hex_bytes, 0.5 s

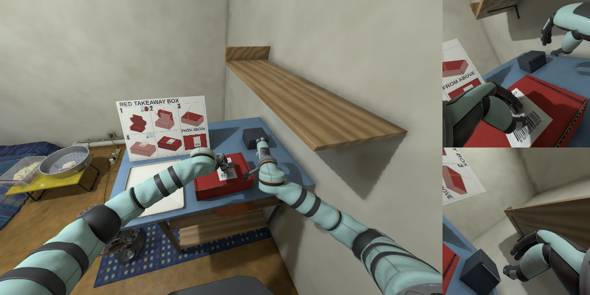R 172 430 472, 11 64 76, -2 -76 64, 21, tips 13 23 105, 18 56 105, 4 56 106. L 33 493 400, 42 91 0, 2 -1 -100, 14, tips 12 -25 104, 18 -53 105, 4 -51 104. Base. Head -11 36. Camera 1387, 1 68 74, 100 -2 0

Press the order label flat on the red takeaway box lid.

800800800800800800BDA8008008008008008008008008007C17127EE800800800CA08008008008008008007FE7D0812800800800800800
